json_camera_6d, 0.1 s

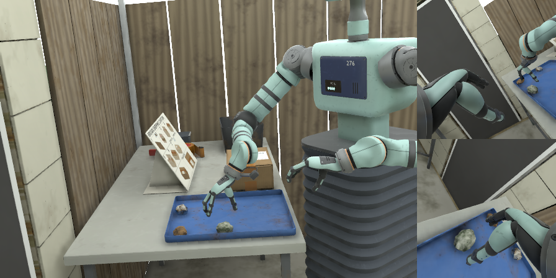R 43 231 1398, 9 96 25, -95 15 -26, 79, tips 12 -6 104, 18 85 106, 4 85 105. L 258 119 1180, -42 76 50, 90 39 17, 66, tips 12 0 105, 18 -78 107, 3 -78 105. Base. Camera 660, -8 -96 -25
{"right": {"position": [0.043, 0.231, 1.398], "rotation": [0.285, 0.218, -0.933, -0.955, 0.153, -0.256], "gripper": 0.079, "thumb": [0.012, -0.006, 0.104], "index": [0.018, 0.085, 0.106], "middle": [0.004, 0.085, 0.105]}, "left": {"position": [0.258, 0.119, 1.180], "rotation": [0.065, -0.521, 0.851, 0.904, 0.393, 0.171], "gripper": 0.066, "thumb": [0.012, 0.000, 0.105], "index": [0.018, -0.078, 0.107], "middle": [0.003, -0.078, 0.105]}, "base": [0.000, 0.000, 0.000]}

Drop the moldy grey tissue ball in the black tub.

{"right": {"position": [0.047, 0.257, 1.398], "rotation": [0.152, 0.232, -0.961, -0.985, 0.116, -0.128], "gripper": 0.079, "thumb": [0.013, -0.007, 0.104], "index": [0.018, 0.085, 0.106], "middle": [0.004, 0.086, 0.105]}, "left": {"position": [0.258, 0.120, 1.180], "rotation": [0.065, -0.520, 0.852, 0.904, 0.393, 0.171], "gripper": 0.066, "thumb": [0.013, 0.000, 0.105], "index": [0.018, -0.082, 0.106], "middle": [0.003, -0.078, 0.106]}, "base": [0.000, 0.000, 0.000]}
